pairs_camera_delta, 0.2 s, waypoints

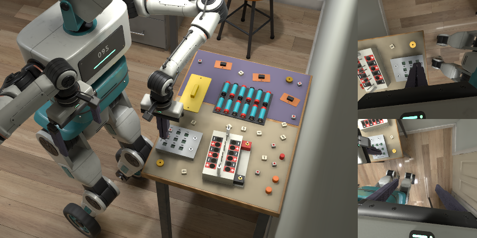R -280 46 1336, 2 60 80, -58 66 -48, 128. L -50 50 1589, 2 60 80, -95 -25 21, 3. Base. Camera 1384, -2 -60 -80

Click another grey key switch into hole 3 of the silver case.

R: position x=+0 y=+0 z=+0 | L: position x=+1 y=+13 z=+17 rotation rx=+0.1 ry=+0.0 rz=+0.0 grip=-3 | base forward=+0 left=+0 turn_left=+0.0
